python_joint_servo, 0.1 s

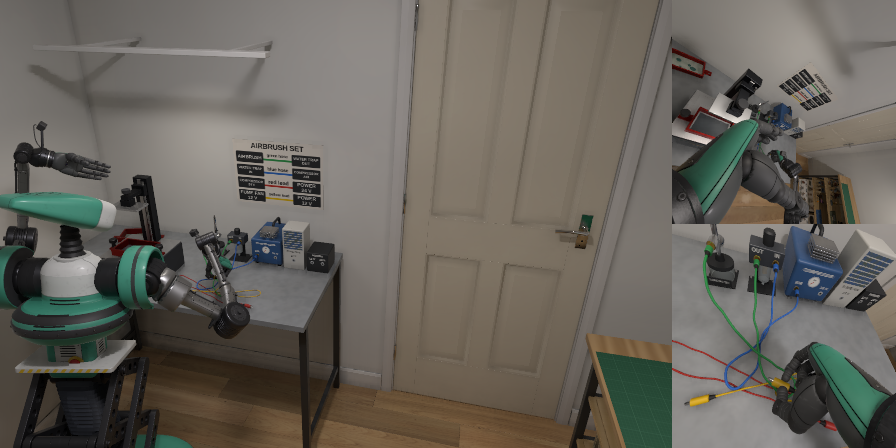R joints 11 51 11 132 45 -102 71, 438 -319 74, -3 34 -94, 72 -64 -25, 2, tips 18 34 107, 19 56 109, 6 45 63, -10 43 56, -22 42 51. L joints 95 22 -12 107 90 -98 116, 403 31 548, -24 -96 -15, -89 16 43, 96, tips 15 12 123, 21 -106 124, 4 -106 125, -13 -107 122, -28 -104 102. Torso joints 172. Base. Camera -1251 -783 1097, 91 -1 -42, -1 -100 0
right.servo_j([0.200, 0.893, 0.191, 2.311, 0.791, -1.789, 1.243])
right.gripper.move(0.002)
right.move_thumb(0.018, 0.034, 0.107)
right.move_index(0.019, 0.056, 0.109)
right.move_middle(0.006, 0.045, 0.063)
right.move_ring(-0.010, 0.043, 0.056)
right.move_little(-0.022, 0.042, 0.051)
left.servo_j([1.651, 0.382, -0.206, 1.871, 1.571, -1.707, 2.022])
left.gripper.move(0.096)
left.move_thumb(0.015, 0.012, 0.123)
left.move_index(0.021, -0.106, 0.124)
left.move_middle(0.004, -0.106, 0.125)
left.move_ring(-0.013, -0.107, 0.122)
left.move_little(-0.028, -0.104, 0.102)
torso.move(0.172)
base.move(0.000, 0.000, 0.000)

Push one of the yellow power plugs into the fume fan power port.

right.servo_j([0.240, 0.939, 0.132, 2.264, 0.693, -1.813, 1.344])
right.gripper.move(0.000)
right.move_thumb(0.019, 0.037, 0.105)
right.move_index(0.020, 0.051, 0.106)
right.move_middle(0.006, 0.044, 0.063)
right.move_ring(-0.010, 0.043, 0.057)
right.move_little(-0.022, 0.042, 0.052)
left.servo_j([1.649, 0.382, -0.206, 1.872, 1.571, -1.707, 2.022])
